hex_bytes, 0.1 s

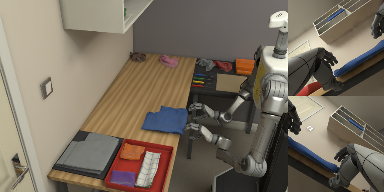R 337 1177 1659, -90 41 15, -40 -91 10, 64, tips 12 10 134, 25 91 135, 7 91 135, -11 91 131. L 287 1176 1458, -87 41 29, 40 91 -10, 64, tips 12 -11 134, 25 -91 135, 6 -91 135, -11 -92 131. Base. Camera 1195, 0 53 85, 100 0 0

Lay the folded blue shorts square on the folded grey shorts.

8038158577F97FB7F26138008008008008008008008008008008008007F87E684F8217FF80B624800800800800800800800800800800800800800800800
